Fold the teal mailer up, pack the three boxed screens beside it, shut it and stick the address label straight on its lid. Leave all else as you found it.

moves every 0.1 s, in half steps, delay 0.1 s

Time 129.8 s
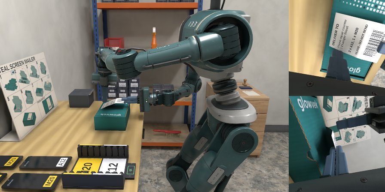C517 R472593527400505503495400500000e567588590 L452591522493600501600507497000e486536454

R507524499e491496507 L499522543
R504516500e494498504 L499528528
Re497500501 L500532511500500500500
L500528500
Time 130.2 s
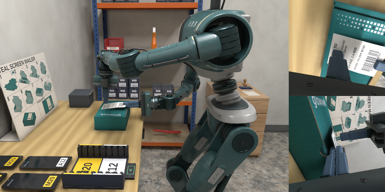C517 R473597527400505503495400500000e566588591 L452597529493600500600507497000e488538461

L500522500
L500512500
hold
hold
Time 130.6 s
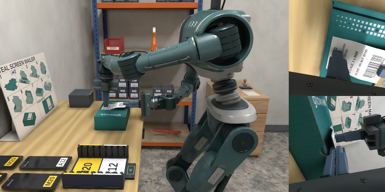C517 R473597527400505503495400500000e565588591 L452599529493600501600507497000e488539462

R500498500500500500510
R500496500500500500512
R500494500
R502494505 L500508500
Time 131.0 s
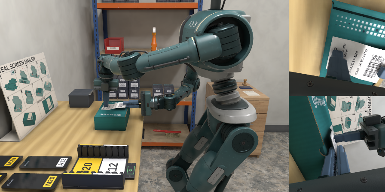C517 R473597527400505503495400500009e566588591 L452599529493600501600507497000e488539462

R520496528e510484533
R539498552e517470557 L500506500
R531498539 L503492499
R508498521 L510480498
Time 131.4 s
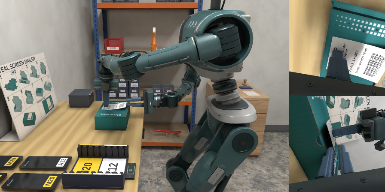C517 R479596534400505503495400500012e568584599 L452599530493600501600507497000e488539461

R502496540 L521482496
R504490576 L533496499
R505486594 L539506500
R503486589 L538510499
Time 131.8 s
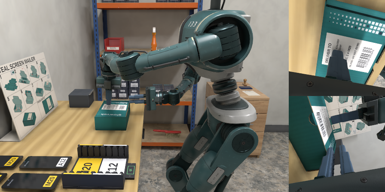C517 R479594546400505503495400500012e570575611 L457597529493600501600507497000e487539458

R502492551 L523516497
R501498518 L509520500
L500514500
hold
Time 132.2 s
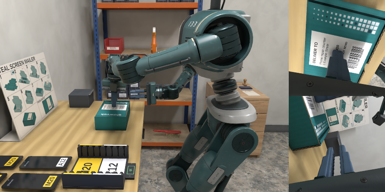C517 R480593555400505502495400500012e571570617 L462600529493600501600507497000e488541457

hold
L500506500
L504492502
R498500506 L509480500
R488492534 L522482501
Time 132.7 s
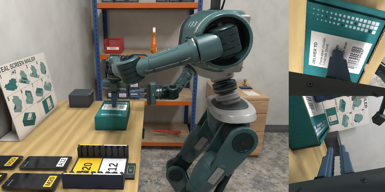C517 R480593555400505503495400500012e571570617 L462599529493600501600507497000e488541457

R476486566e485448546 L533496499
R471484581e482434551 L538506497
R474484576e487436545 L536508498
R485490546 L524514500
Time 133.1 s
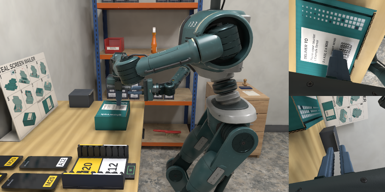C517 R475591567400505503495400500012e569560625 L468598529493600501600507497000e488541455

L509520500
L500516500
hold
hold
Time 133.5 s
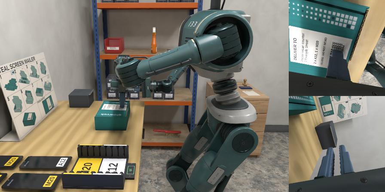C517 R474589573400505503495400500012e568555628 L471600529493600501600507497000e488543454

hold
hold
R492494509500500496505 L504464500e492478499
R484488517500500491511 L509428493499500502510e485460494
R481486518500500489500 L514426462
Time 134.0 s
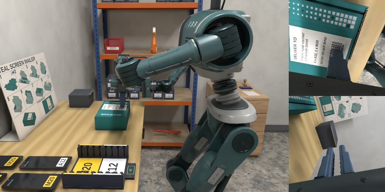C517 R472588574400507503493400500017e567553629 L472595529493600501600507497000e487539453

R481486518500500489507 L517448427500500500520
R481486518499500487500 L516460409
R483486519499500487506 L516462407499500497514
R483486519500500489500 L517462409
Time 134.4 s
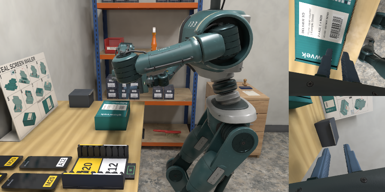C517 R469586578401515503485401501029e565548632 L475585516492600501600508497020e486536441

R483486519500500489505 L517462409498500499511
R483486519500502489500 L517462409
R484488517500502491500 L515464415
R491492511501500494500 L510478446
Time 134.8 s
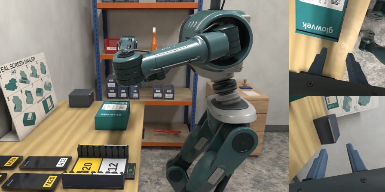C517 R465582582403524503476403501040e562540635 L479575494492600501600508497039e490532417

hold
L501500498
hold
hold
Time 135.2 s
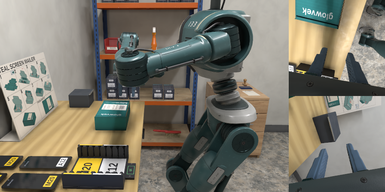C517 R464582583403526503474403500040e562539635 L480573489493600500600507497039e491532415

hold
hold
L498502499
hold
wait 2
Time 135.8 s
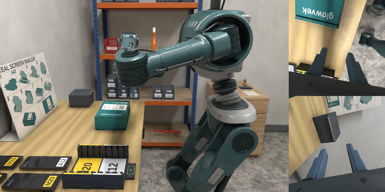C517 R464582583403526503474403500040e562539635 L480574489493600500600507497039e491532415

hold
hold
hold
hold
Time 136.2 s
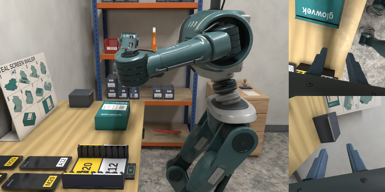C517 R464582583403526503474403500040e562539635 L480574489493600500600507497039e491532415

hold
hold
hold
hold
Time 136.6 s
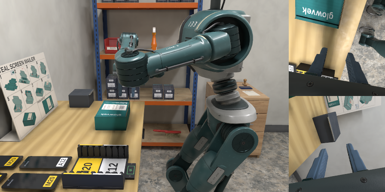C517 R464582583403526503474403500040e562539635 L480574489493600500600507497039e491532415

done
